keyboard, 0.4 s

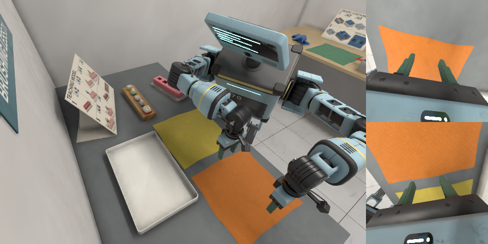R 213 661 496, -1 100 -1, -84 -1 -54, 60. L 354 657 277, 0 100 0, -87 0 -50, 60. Base. Camera 751, 3 70 72, 100 -4 0

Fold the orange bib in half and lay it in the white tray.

R> d5 f54 s4 L> d4 f56 s7 q1
